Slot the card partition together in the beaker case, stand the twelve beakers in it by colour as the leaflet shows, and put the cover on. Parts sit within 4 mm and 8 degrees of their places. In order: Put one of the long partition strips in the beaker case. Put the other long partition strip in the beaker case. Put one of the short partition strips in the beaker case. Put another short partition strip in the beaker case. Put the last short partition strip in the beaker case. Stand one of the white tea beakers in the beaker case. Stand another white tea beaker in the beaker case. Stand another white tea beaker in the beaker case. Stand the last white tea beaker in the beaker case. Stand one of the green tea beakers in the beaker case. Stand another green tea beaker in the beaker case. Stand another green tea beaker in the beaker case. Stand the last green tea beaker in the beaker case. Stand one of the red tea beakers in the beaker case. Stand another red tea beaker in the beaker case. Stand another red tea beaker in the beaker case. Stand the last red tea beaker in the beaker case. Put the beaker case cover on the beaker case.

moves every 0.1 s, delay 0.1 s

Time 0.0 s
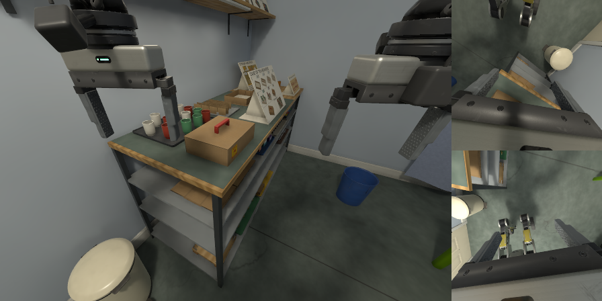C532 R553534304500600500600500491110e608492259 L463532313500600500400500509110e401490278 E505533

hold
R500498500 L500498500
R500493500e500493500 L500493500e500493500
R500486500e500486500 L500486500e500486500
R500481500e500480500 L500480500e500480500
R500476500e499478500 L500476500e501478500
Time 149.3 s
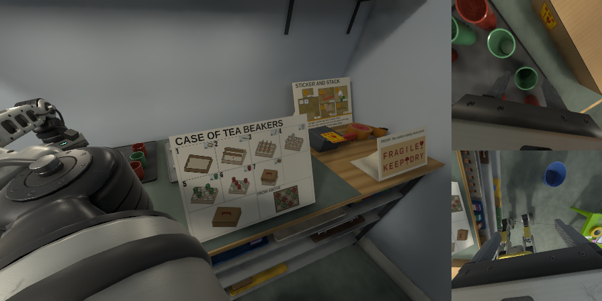C536 R591534242500600500562500421110e596492171 L376600353518598489449500414066e395538294 E552536

L500509500
L500504500
hold
hold
hold
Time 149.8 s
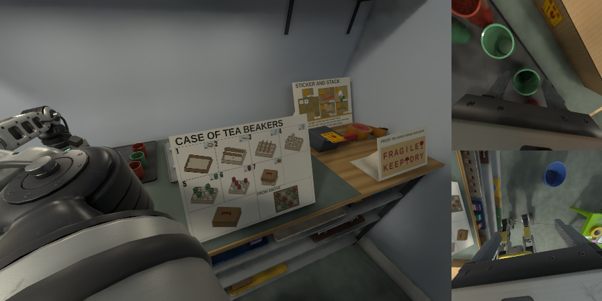C536 R591534242500600500562500421110e596492171 L376604353518598489449500414066e395540294 E552536

L500500500500499500482
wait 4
L500500500500500500495
hold
hold
Le500505501
Le501512499
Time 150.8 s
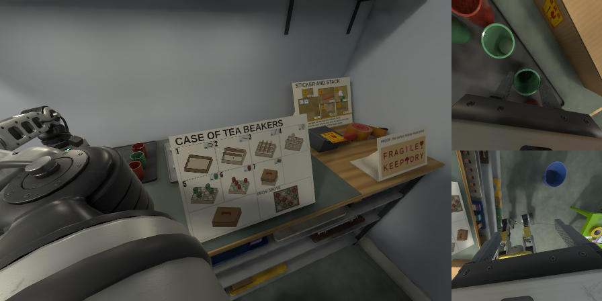C536 R591534242500600500562500421110e596492171 L376604353518598489450500413051e395540294 E552536

Le502516498
Le502515500
hold
hold
hold
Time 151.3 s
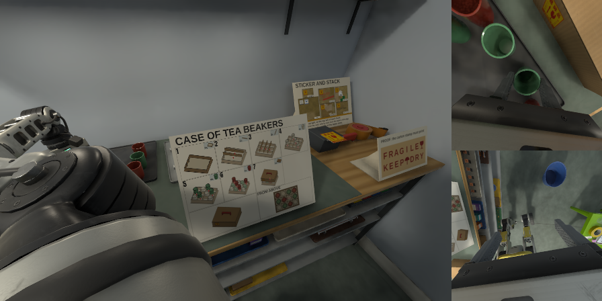C536 R591534242500600500562500421110e596492171 L376604353518598489450500413051e396546294 E552536

L500492500e500500499
L500482500
L500466500
L502455500e496471497
L511454503500497500500e496464496
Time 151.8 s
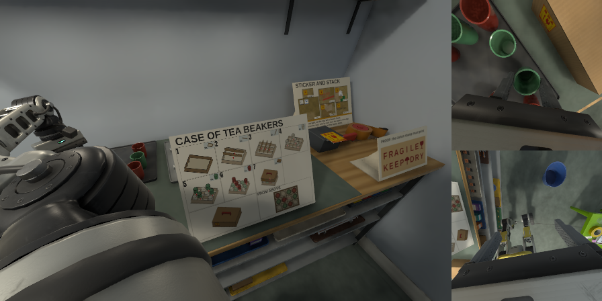C536 R591534242500600500562500421110e596492171 L376594353518598490450500413051e396543293 E552536

Re500500501 L523462507500494500500e498468496
L537478511500489499500e499480496
L548492514500486499500
L552500515500484499500
L553501515500484499500
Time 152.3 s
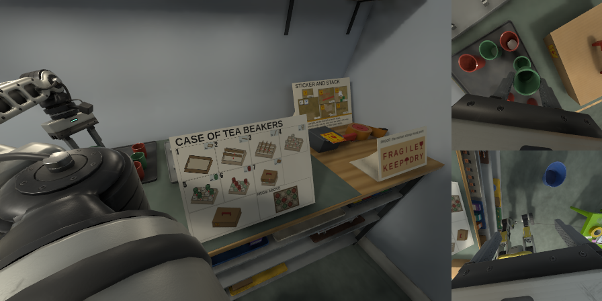C536 R590535242500600500562500421110e596492171 L393581358519598493466500406051e394531291 E552536

L553500515500484500500
L553499515500484500500e503501511
L553499515500484499500e504504515
L553500515500484499500
L553500516500484500500
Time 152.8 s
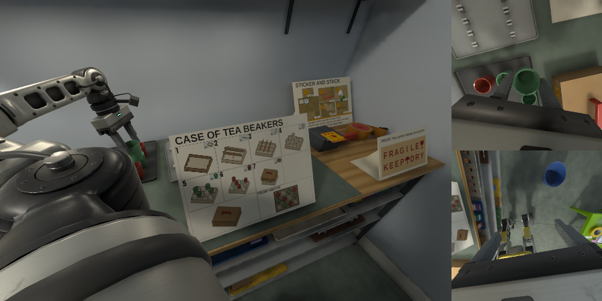C536 R591534242500600500562500421110e596492171 L421581366521598498494500400051e396531296 E552536

L552500515500484500500
L552499515500484500500e510501524
L552499515500483500500
L553500516501483500500
L553500515501484499500
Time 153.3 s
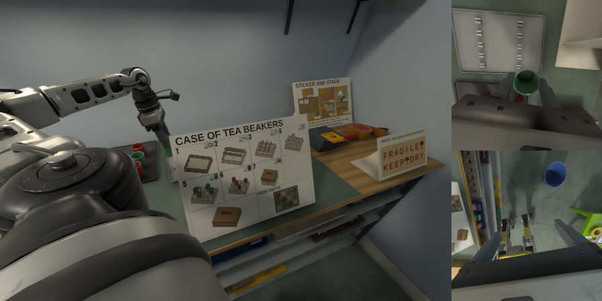C536 R591534242500600500562500421110e596492171 L449581375520598504524500403051e401530309 E552536

L552500515500484499500
L552499515500484500500
L552500515500484500500
L552499515500484500500
L551500515500484500500
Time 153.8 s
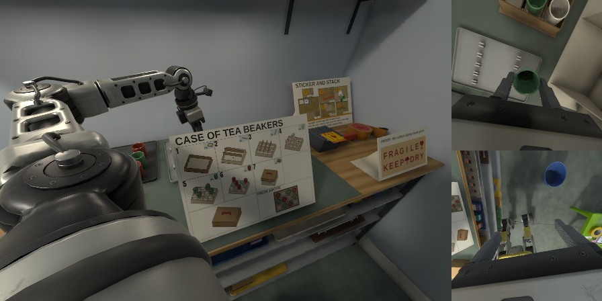C536 R590534242500600500562500421110e596492171 L477581383518598510551500414051e413530326 E552536

L552500515501484500500
L552500515501484500500
L552499515500484500500e544504525
L552499515500484499500e547501522
L552499515501484499500
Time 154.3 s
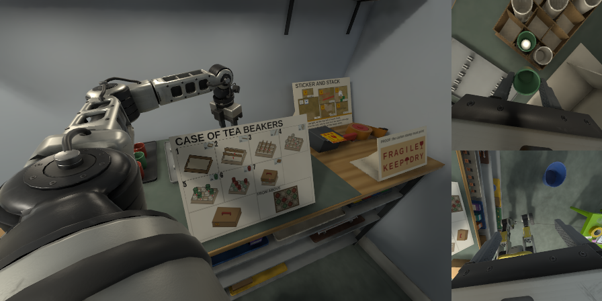C536 R590535242500600500562500421110e596492171 L505582391514598515573500432051e435534342 E552536

L550500514501484500500
L548500513500485500500
L543502512500487500500
L535505510501490500500
L520509506501494500500
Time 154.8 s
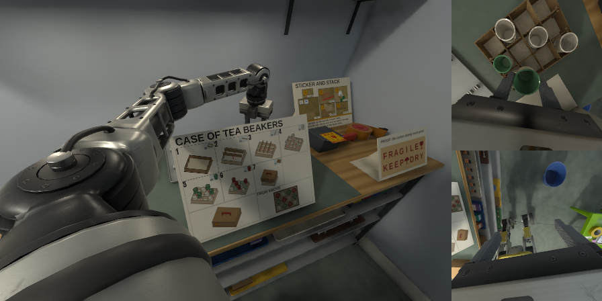C536 R590535242500600500562500421110e596492171 L530582398509598518589500454051e463535349 E552536

L507510503
L501507501
hold
hold
hold
hold
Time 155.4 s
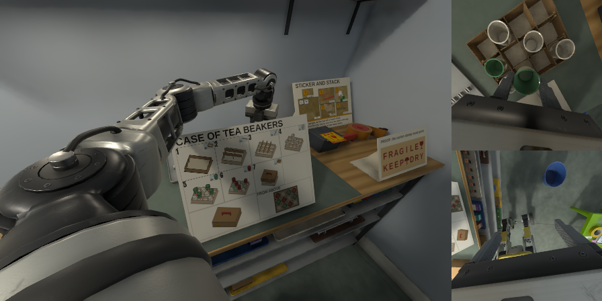C536 R591535242500600500562500421110e596492171 L534585399509598519590500457051e469536349 E552536

hold
L499499500
hold
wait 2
Re499505501 L501508499500499500500e500508500
L501518499
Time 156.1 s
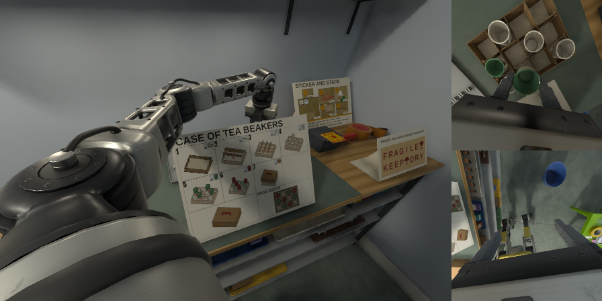C536 R591535242500600500562500421110e596492171 L534585399509598519590500457051e469536349 E552536

L501527499500500500500
L500530500
L499530499
L500524500
L500516500
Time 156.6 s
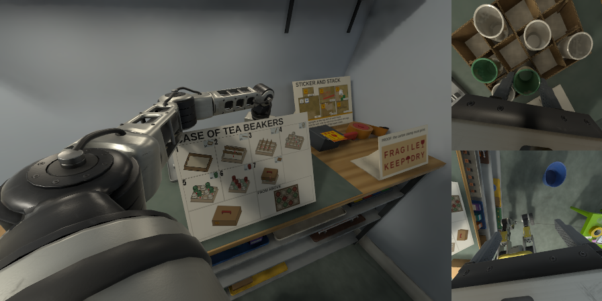C536 R590533242500600500562500421110e596492171 L534598399509598519591500458051e469541349 E552536

L500511500
L500508499
hold
hold
hold
L499503498500500500515
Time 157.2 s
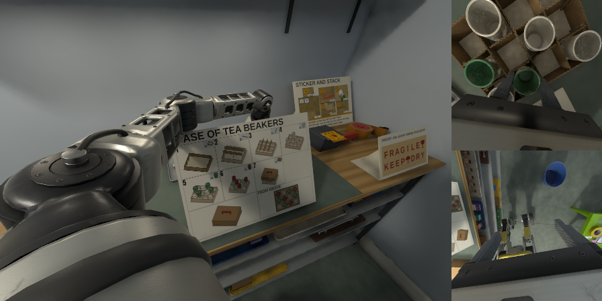C536 R591533242500600500562500421110e596492172 L534602399509598519591500458051e469542348 E552536

hold
hold
L499503499
hold
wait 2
R499497500 L498500499
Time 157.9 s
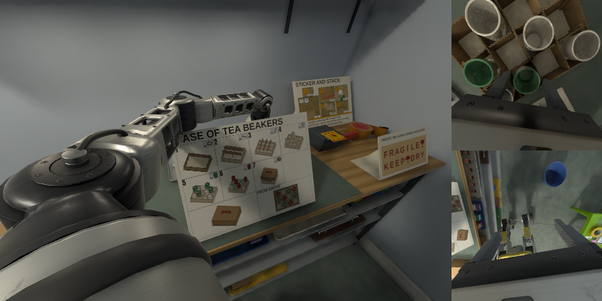C536 R590533242500600500562500421110e596492172 L534601399510598520591499458066e469542349 E552536

R499490500e499491500 L498494499e501491500
R499482501e500482500 L498485500499500501500e502482500
R500476501e500476500 L500476501e502476500
R501476500e500476500 L501475499e500476500
R500478500e500478500 L500478499e500477500
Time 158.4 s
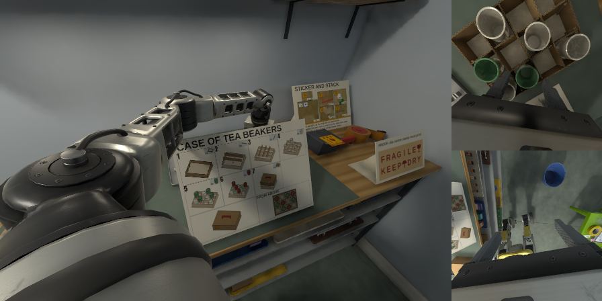C536 R591532242500600500562500421110e596493172 L534601399509598519591500458066e469543348 E552536

R499484500e501480499 L499484500e500480500
R500493500 L500492501
hold
L500502500
R500499500
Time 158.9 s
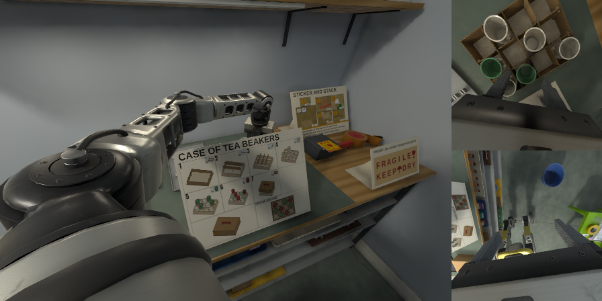C536 R591533242500600500562500421110e596492172 L534602399509598519591500458066e469542348 E552536

hold
L500499500
L500492500
L500482500
L500467500
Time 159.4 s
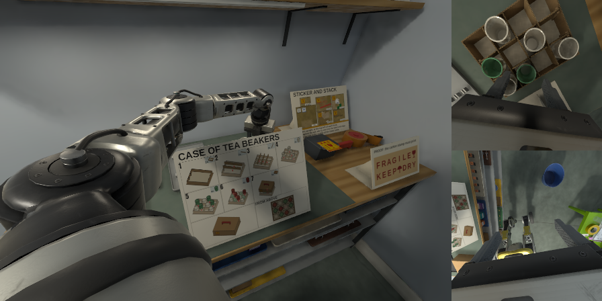C536 R591533242500600500562500421110e596492171 L534600399509598519591500458066e469542348 E552536

L500454500
L500446500
L500445499
L500445499
L501446500
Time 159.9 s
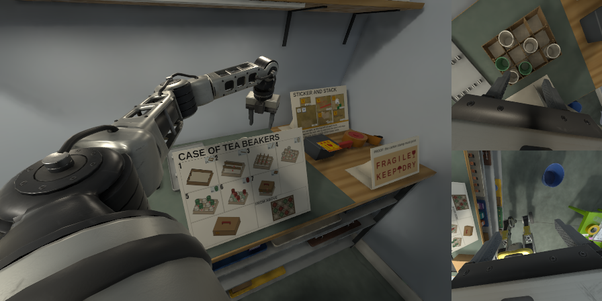C536 R591533242500600500562500421110e596492172 L534574399509598519591500458066e469533349 E552536

L501451500
L500459500
L499471500
L500482500
L500492500
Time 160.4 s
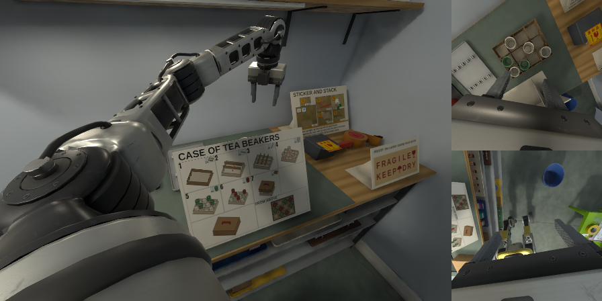C536 R591533242500600500562500421110e596492172 L534553399509598519591500458066e474524348 E552536

hold
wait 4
L501501501
hold
hold
hold
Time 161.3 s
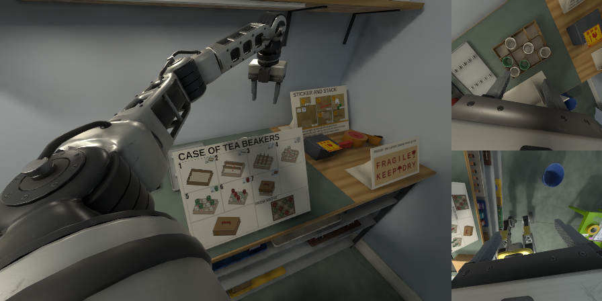C536 R591533242500600500562500421110e596492172 L534552399509598519591500458066e475523348 E552536

B499500498
B500500489
B500500477
B501500463
L502500499 B501500451
R500500499 L502499499500501500500 B501500441
